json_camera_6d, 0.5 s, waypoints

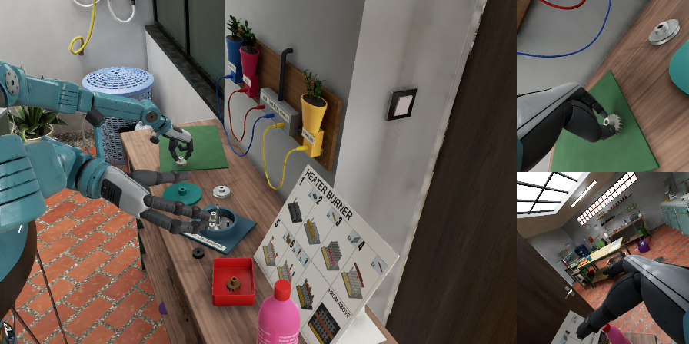R -106 38 722, 89 5 46, 36 54 -76, 96, tips 15 -12 123, 21 106 124, 4 106 125. L -274 -53 1614, -11 76 64, -91 18 -36, 8, tips 16 -31 125, 16 -64 126, 6 -43 74. Base. Camera 877, 5 -84 -54
{"right": {"position": [-0.106, 0.038, 0.722], "rotation": [0.288, -0.839, -0.462, 0.359, 0.542, -0.760], "gripper": 0.096, "thumb": [0.015, -0.012, 0.123], "index": [0.021, 0.106, 0.124], "middle": [0.004, 0.106, 0.125]}, "left": {"position": [-0.274, -0.053, 1.614], "rotation": [0.390, 0.625, -0.676, -0.915, 0.179, -0.362], "gripper": 0.008, "thumb": [0.016, -0.031, 0.125], "index": [0.016, -0.064, 0.126], "middle": [0.006, -0.043, 0.074]}, "base": [0.000, 0.000, 0.000]}

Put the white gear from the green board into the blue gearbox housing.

{"right": {"position": [-0.106, 0.038, 0.722], "rotation": [0.288, -0.839, -0.462, 0.359, 0.542, -0.760], "gripper": 0.096, "thumb": [0.015, -0.012, 0.123], "index": [0.021, 0.106, 0.124], "middle": [0.004, 0.106, 0.125]}, "left": {"position": [-0.274, -0.053, 1.614], "rotation": [0.390, 0.625, -0.676, -0.915, 0.179, -0.362], "gripper": 0.000, "thumb": [0.016, -0.041, 0.123], "index": [0.016, -0.054, 0.124], "middle": [0.006, -0.043, 0.074]}, "base": [0.000, 0.000, 0.000]}
